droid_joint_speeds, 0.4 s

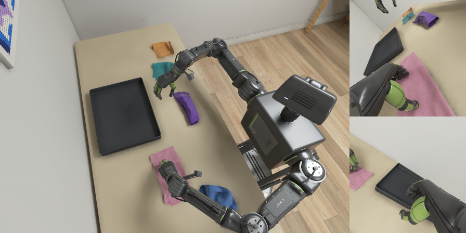R joints 112 86 -87 117 86 -71 35, 440 -364 959, 10 14 -99, 100 -1 10, 40, tips 15 19 124, 21 74 125, 4 74 125, -13 75 122, -27 77 109. L joints 89 21 -91 74 113 -56 -41, 530 -16 801, 0 -3 -100, -7 100 -3, 75, tips 15 -2 124, 21 -92 125, 4 -92 125, -13 -93 122, -27 -91 108. Torso joints 256. Base. Camera 618 275 1835, -18 -49 -85, -94 33 0

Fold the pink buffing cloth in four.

[0.00, 0.00, 0.00, 0.00, 0.00, 0.00, 0.00, 0.59, 0.000, 0.000, 0.000, 0.000, 0.000, 0.000, 0.000, 0.000, 0.000, 0.000, 0.000, 0.000, 0.000, 0.000, 0.000, -0.04, 0.00, 0.00, -0.01, -0.02, 0.02, -0.02, 0.21, 0.000, 0.000, 0.000, 0.000, 0.000, 0.000, 0.000, 0.000, 0.000, 0.000, 0.000, 0.000, 0.000, 0.000, 0.000, 0.000, 0.000, 0.000, 0.000]
